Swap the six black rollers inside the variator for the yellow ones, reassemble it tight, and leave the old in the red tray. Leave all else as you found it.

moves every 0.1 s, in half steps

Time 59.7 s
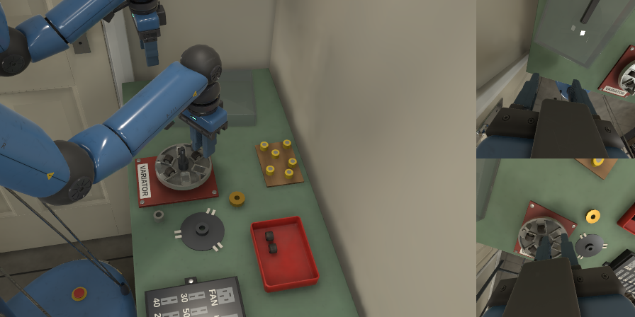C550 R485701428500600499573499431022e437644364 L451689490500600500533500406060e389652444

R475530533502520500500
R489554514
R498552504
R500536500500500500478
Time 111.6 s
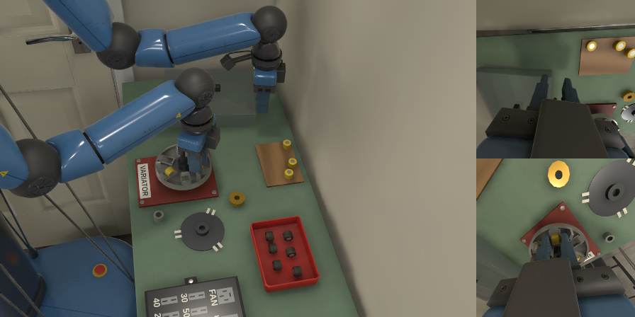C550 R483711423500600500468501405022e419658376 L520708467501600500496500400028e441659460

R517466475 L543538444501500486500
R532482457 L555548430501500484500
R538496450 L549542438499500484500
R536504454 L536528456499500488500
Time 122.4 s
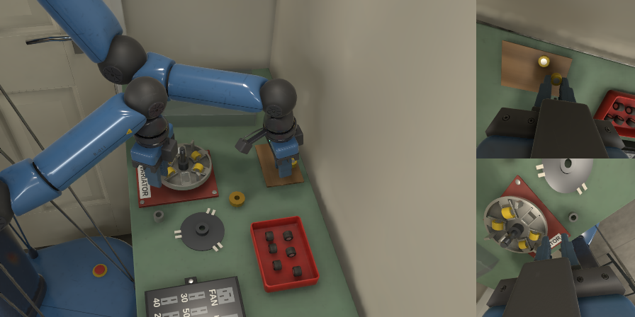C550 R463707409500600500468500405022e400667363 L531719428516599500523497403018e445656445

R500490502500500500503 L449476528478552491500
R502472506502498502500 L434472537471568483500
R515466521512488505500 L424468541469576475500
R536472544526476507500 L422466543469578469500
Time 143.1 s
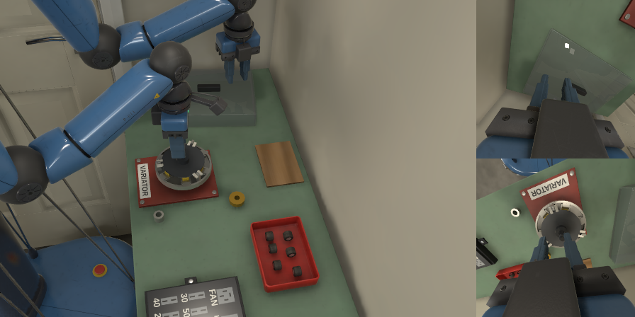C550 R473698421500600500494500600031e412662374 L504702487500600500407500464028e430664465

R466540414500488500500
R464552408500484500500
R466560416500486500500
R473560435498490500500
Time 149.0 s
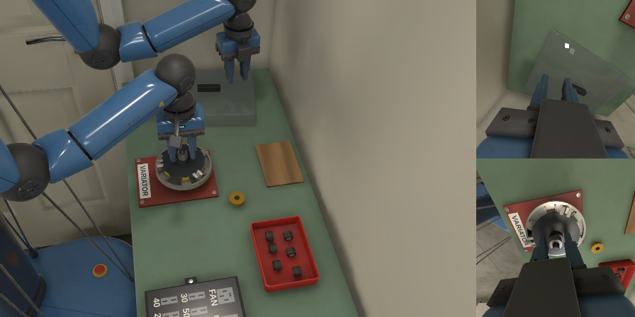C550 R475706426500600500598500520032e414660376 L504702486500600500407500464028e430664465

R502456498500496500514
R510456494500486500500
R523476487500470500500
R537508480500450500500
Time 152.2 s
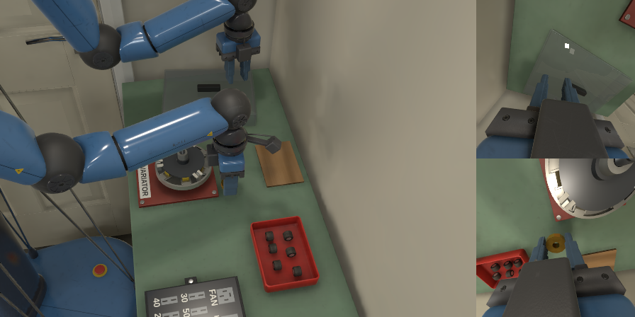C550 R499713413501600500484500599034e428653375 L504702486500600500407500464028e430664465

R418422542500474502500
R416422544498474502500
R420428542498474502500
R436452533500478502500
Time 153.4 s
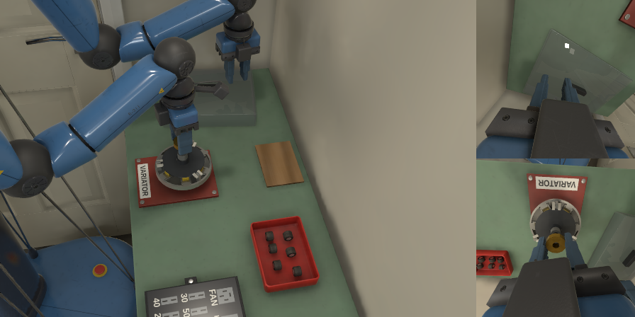C550 R475698426500600500459500591034e415659377 L504702486500600500407500464028e430664465

R500514500
R500516498
R500512500
R500506500
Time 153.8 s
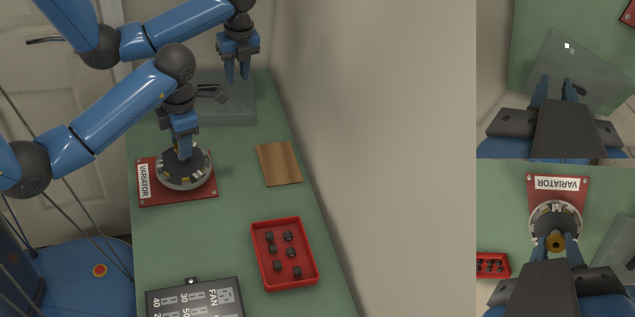C550 R474701426500600500459500591034e414660377 L504702486500600500407500464028e430664465

R500502500
hold
hold
R500500500500546500500
R500500500500592500500
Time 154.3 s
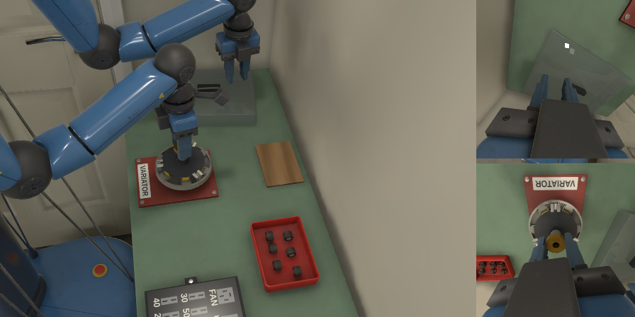C550 R474701426500600500472500596034e414660377 L504702486500600500407500464028e430664465

R500500500500604498500
R500500500500606498500
R500500500500606500500
R500500500500606500500
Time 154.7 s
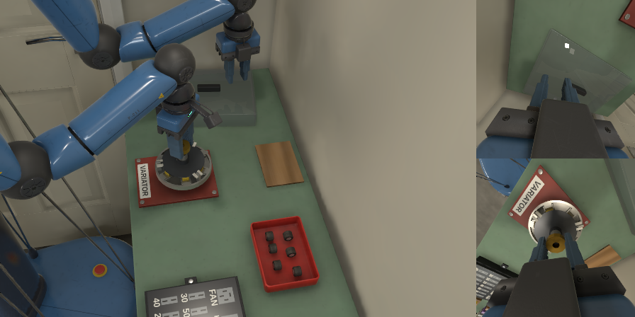C550 R474701426500600500550500586034e414660377 L504702486500600500407500464028e430664465

R500500500500608500500
R500500500500608500500
R500500498500606500500
R500500498500606500500
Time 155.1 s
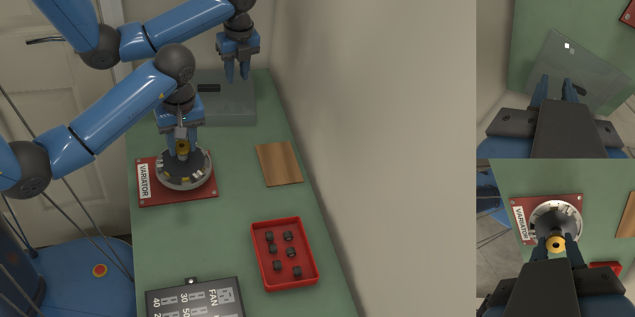C550 R475701426500600500598500522034e414660377 L504702487500600500407500464028e430664465

R500500498500606500500
R500500498500608500500
R500500498500608500500
R498500498500606500500
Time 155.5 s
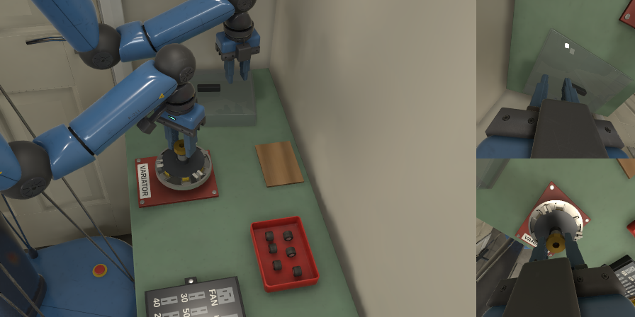C550 R475701426500600500583500444034e414660377 L504702487500600500407500464028e430664465

R498500500500606500500
R498500500500608500500
R498500500500606500500
R498500500500606500500
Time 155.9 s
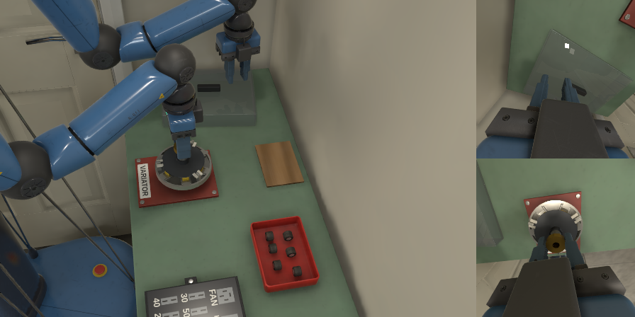C550 R475701426500600500516500401034e414660377 L504702486500600500407500464028e430664465

R498500500500608500500
R498500500500606500500
R498500500500606500500
R498500500500608500500
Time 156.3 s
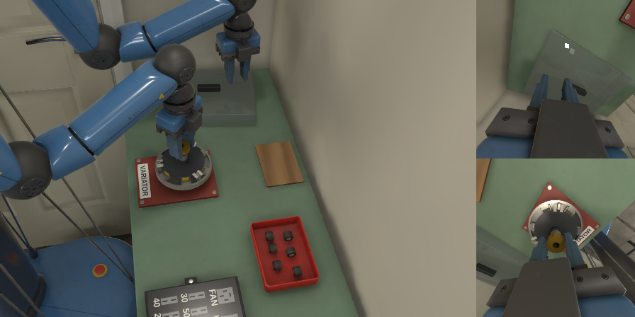C550 R475702426500600500439500421034e414660377 L504702486500600500407500464028e430664465

R498500500500608500500
R498500500500606500500
R498500500500606500500
R500500500500608500500
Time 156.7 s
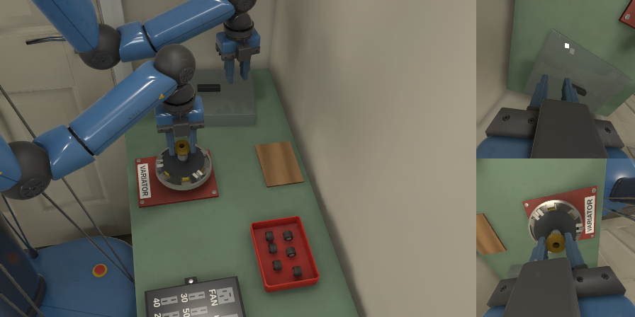C550 R475702426500600500400500491034e414660376 L504702486500600500407500464028e430664465

R500500500500606500500
R500502500500598500510
R500502500500564500509
R500502500500524500500
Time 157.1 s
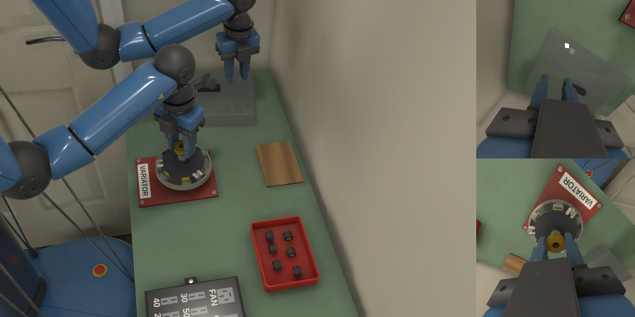C550 R475702426500600500417500556034e414660377 L504702486500600500407500464028e430664465

R500502500500506500500
R500500500500494500500
R500498500500456500500
R500498500500414500500
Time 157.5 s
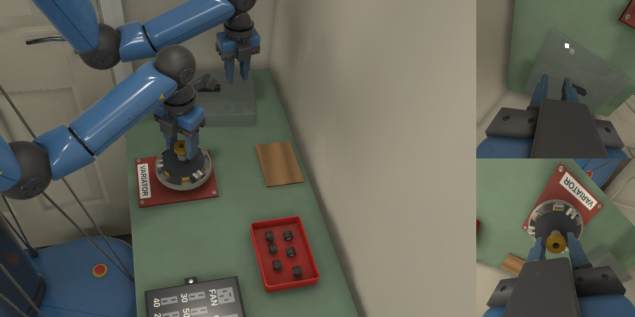C550 R475702426500600500411500546043e414660377 L504702486500600500407500464028e430664465

R500498500500396500500
R500500500500394500500
R500500500500394500500
R498500500500394500500
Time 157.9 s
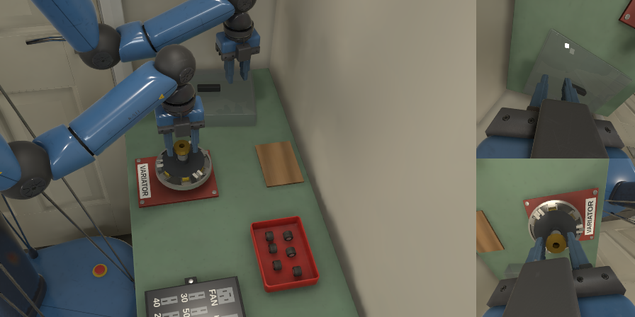C550 R475702426500600500406500467043e414660377 L504702486500600500407500464028e430664465

R498498500500392500500
R500498500500392500500
R500500500500394500500
R500500500500394500500
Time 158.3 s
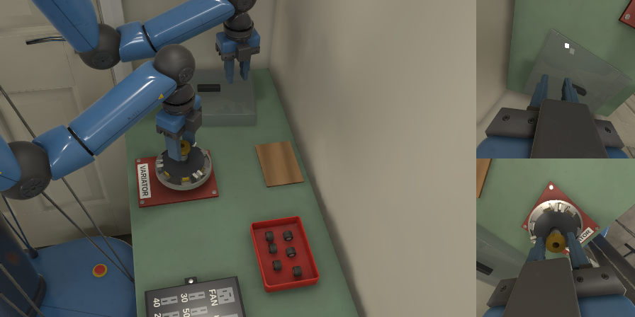C550 R475702426500600500460500408043e414660376 L504702486500600500407500464028e430664465

R500500500500394500500
R500500500500394500500
R500500500500392500500
R500500500500392500500
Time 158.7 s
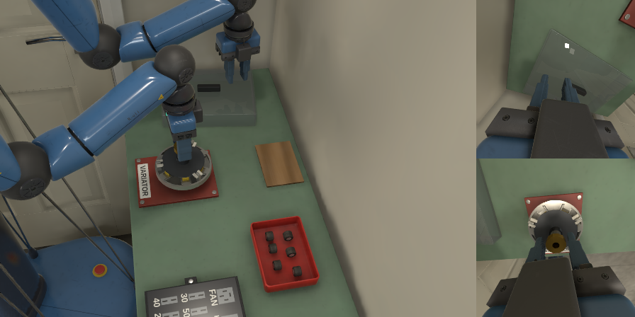C550 R475702426500600500540500408043e414660376 L504702486500600500407500464028e430664465

R500498500500394500500
R500498500500394500500
R500500500500394500500
R498500500498394500500
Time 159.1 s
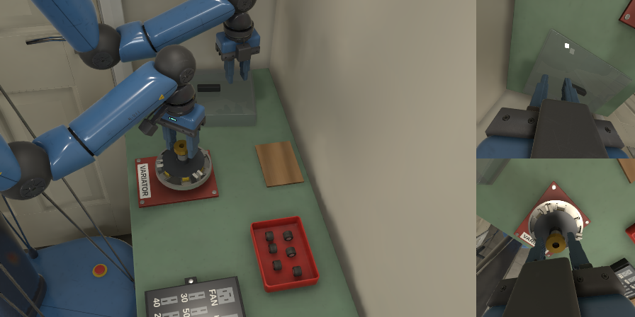C550 R475702426500600500594500466043e414660376 L504702486500600500407500464028e430664465

R498500500500394500500
R500500500500392500500
R500498498500392500500
R500498500500394500500
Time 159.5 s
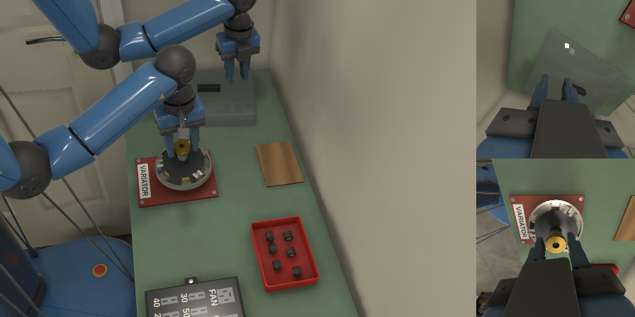C550 R475702426500600500589500546043e414660377 L504702486500600500407500464028e430664465

R500500500500394498500
R500500500500394498500
R498500500500392500500
R500500500500394500500
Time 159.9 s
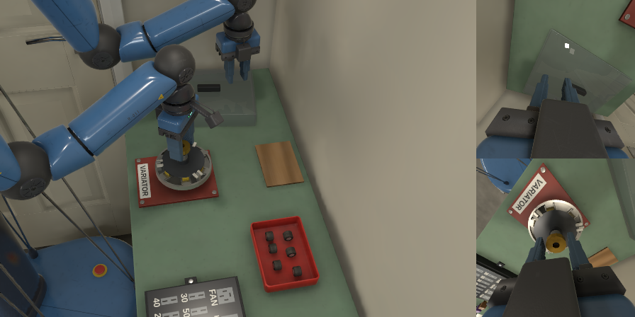C550 R475702426500600500527500596043e414660376 L504702486500600500407500464028e430664465

R500500500500394500500
R500498500500400500460
R500498500500436500460
R500500500500478500460
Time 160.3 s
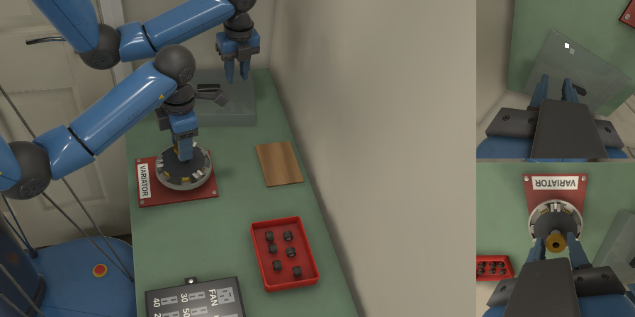C550 R475702426500600500460500592043e414660376 L504702486500600500407500464028e430664465

R498500500500496500500
R498500500500500500466
hold
hold
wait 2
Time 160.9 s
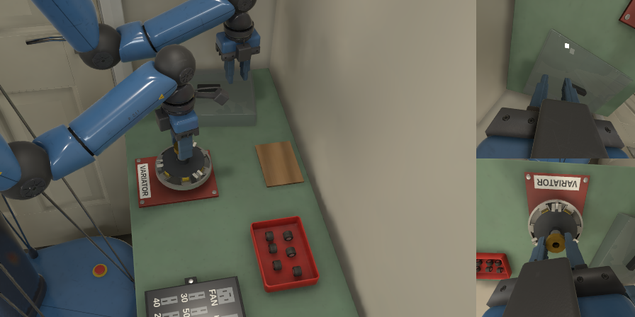C550 R475702426500600500459500591034e414660376 L504702486500600500407500464028e430664465

R498500500500546500500
R498500500500590500500
R498500500500606500500
R498500500500606500500
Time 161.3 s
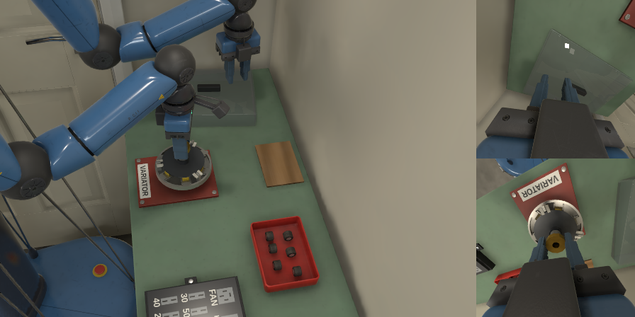C550 R475702426500600500502500600034e414660376 L504702486500600500407500464028e430664465

R498500500500606500500
R498500500500606500500
R498500500500608500500
R500500500500608500500
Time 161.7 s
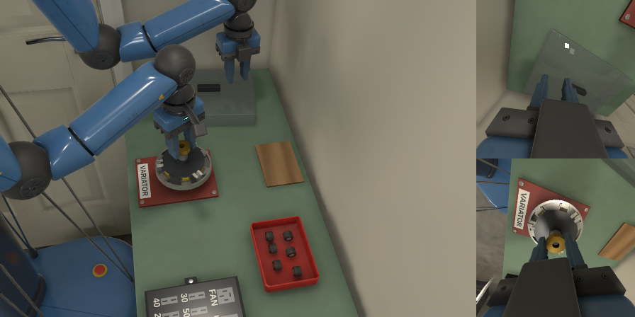C550 R475702426500600500581500559034e414660376 L504702486500600500407500464028e430664465

R500500500500606500500
R500500500500606500500
R500500500500606500500
R500500500500608500500
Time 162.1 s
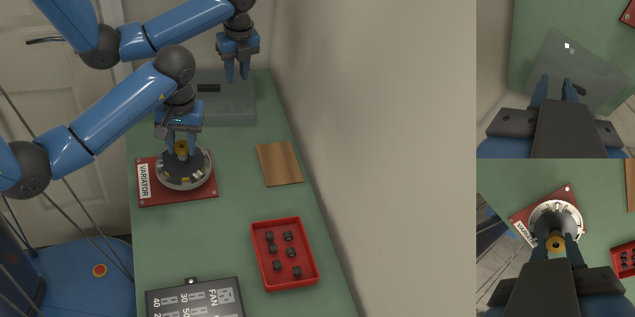C550 R475702426500600500598500482034e414660377 L504702486500600500407500464028e430664465

R500500500500608500500
R500500500500606500500
R500500500500606500500
R500500500500606500500
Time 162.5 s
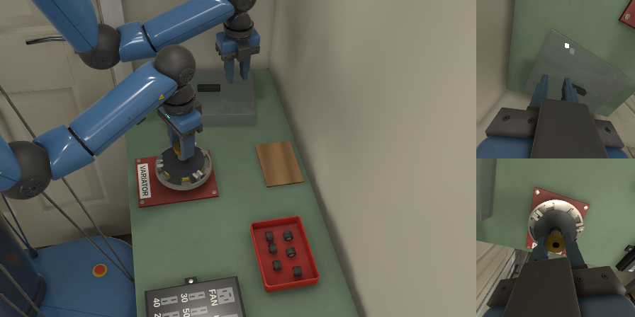C550 R475702426500600500554500416034e414660377 L504702486500600500407500464028e430664465

R500500500500608500500
R500500500500608500500
R500500500500606500500
R500500500500606500500
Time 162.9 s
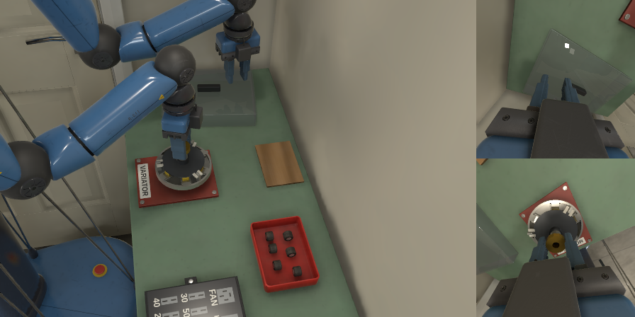C550 R475702426500600500475500403034e414660377 L504702486500600500407500464028e430664465

R500500500500608500500
R500500500500606500500
R500500500500606500500
R500500500500606500500
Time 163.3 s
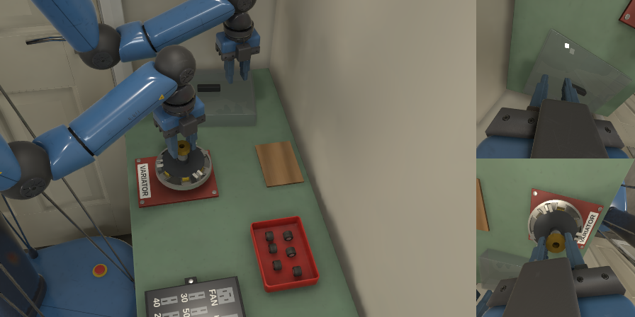C550 R475702426500600500412500452034e414660377 L504702486500600500407500464028e430664465

R500500500500606500500
R500500500500608500500
R500500500500608500500
R500500498500598500510
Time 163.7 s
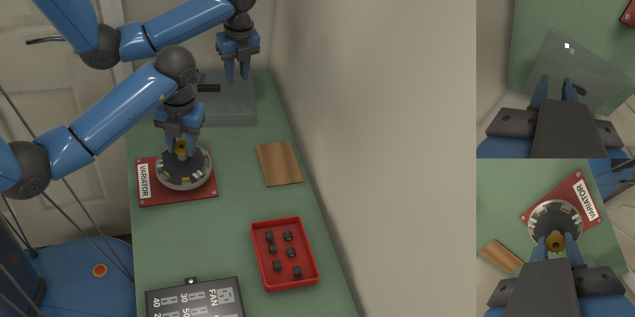C550 R475702426500600500405500532034e414660376 L504702486500600500407500464028e430664465

R500500500500562500509
R500500500500524500500
R500500500500506500500
R500500500500494500500
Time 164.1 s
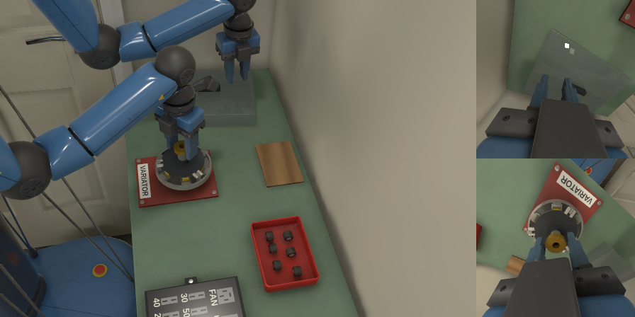C550 R475702426500600500418500558043e414660376 L504702486500600500407500464028e430664465

R498498500500456500500
R498498500500414500500
R500500500500396500500
R500500500500394500500
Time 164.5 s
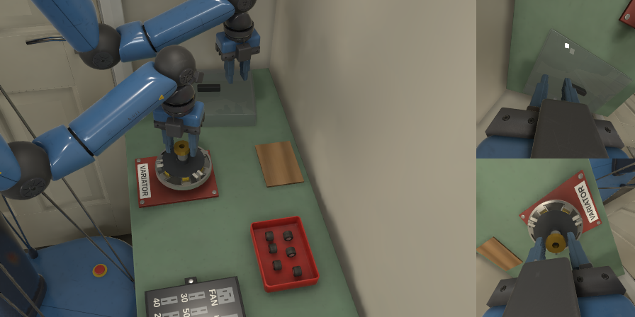C550 R475702426500600500400500507043e414660376 L504702487500600500407500464028e430664465

R500500500500394500500
R500500500500392500500
R500498500500394500500
R500498500500394500500
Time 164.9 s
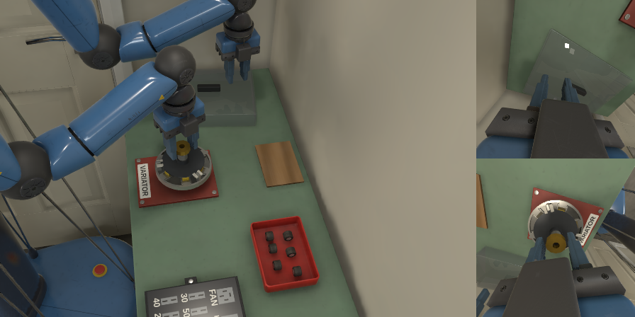C550 R475702426500600500427500432043e414660377 L504702486500600500407500464028e430664465

R500500500500394500500
R498500500500392500500
R498500498500392500500
R500500498500394500500
